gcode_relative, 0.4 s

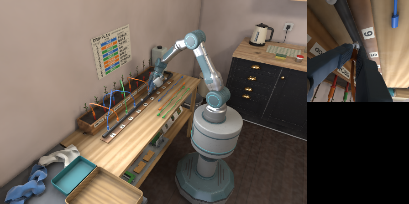R 558 -166 79, 32 30 -90, -62 79 4, 12. Base. Camera 170 1177 1001, 21 -78 -60, -97 -25 -1

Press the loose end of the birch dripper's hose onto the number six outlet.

G91 G1 X-0.2 Y0.4 Z-9.3 A0.0 B0.0 C0.0 S0.0
